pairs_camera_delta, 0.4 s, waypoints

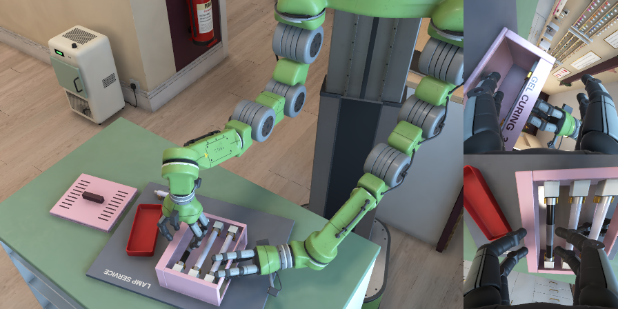R -122 207 1186, -4 73 68, 93 27 -25, 45, tips 18 -30 147, 18 31 147, -18 32 147, -18 -31 147. L -33 278 1131, -98 15 -8, 3 -31 -95, 126, tips 18 74 147, 18 -74 147, -18 -74 147, -18 74 147. Base. Camera 1077, -4 -73 -69

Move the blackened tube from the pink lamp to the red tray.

R: position x=+7 y=+0 z=-3 rotation rx=-7.8 ry=-2.3 rz=+2.2 grip=-24 thumb thumb_x=+0 thumb_y=+13 thumb_z=+0 index index_x=+0 index_y=-12 index_z=+0 middle middle_x=+0 middle_y=-12 middle_z=+0 ring ring_x=+0 ring_y=+12 ring_z=+0 | L: position x=+0 y=+1 z=+2 rotation rx=+0.0 ry=+0.1 rz=+0.0 index index_x=+0 index_y=-6 index_z=-3 | base forward=+0 left=+0 turn_left=+0.0
